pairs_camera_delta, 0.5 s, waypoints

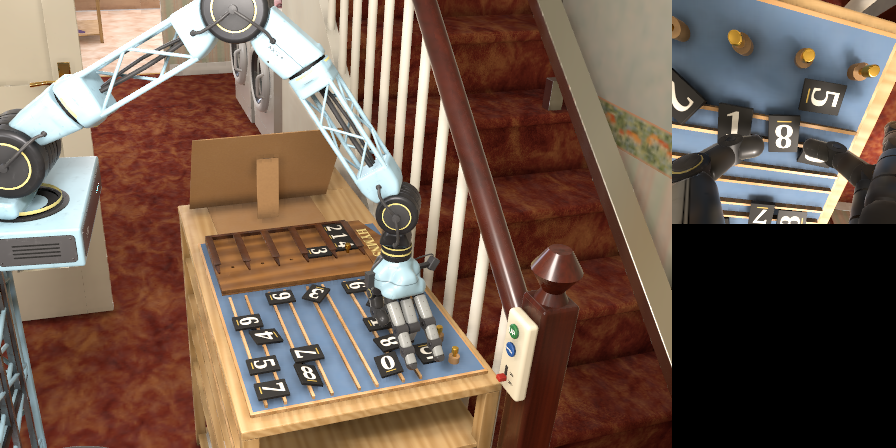R 114 220 1515, -1 90 43, 44 39 -81, 46, tips 0 -36 158, 30 125 157, 0 34 160, -30 125 157. Camera 936, 3 -89 -46

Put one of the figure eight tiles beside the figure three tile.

position x=-1 y=+22 z=+9 rotation rx=-0.2 ry=-0.7 rz=-0.5 grip=+1 thumb thumb_x=+0 thumb_y=+0 thumb_z=+0 index index_x=+0 index_y=+0 index_z=+0 middle middle_x=+0 middle_y=+0 middle_z=+0 ring ring_x=+0 ring_y=+0 ring_z=+0
